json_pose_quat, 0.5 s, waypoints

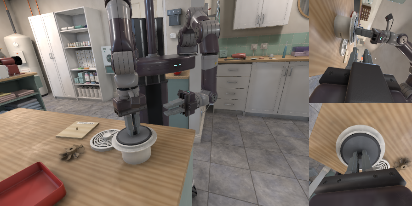R 479 -268 100, 0 0 -100, 21 -98 0, 14. L 423 -115 123, 17 -98 -3, 1 -3 100, 21. Base. Camera 940 -335 374, -89 29 -36, 33 94 -7
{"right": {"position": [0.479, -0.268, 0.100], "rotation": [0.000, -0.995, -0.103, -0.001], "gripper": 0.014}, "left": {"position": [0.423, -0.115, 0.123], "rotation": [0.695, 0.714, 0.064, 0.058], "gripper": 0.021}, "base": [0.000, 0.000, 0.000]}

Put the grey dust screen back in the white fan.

{"right": {"position": [0.478, -0.268, 0.092], "rotation": [0.000, -0.995, -0.103, -0.002], "gripper": 0.000}}
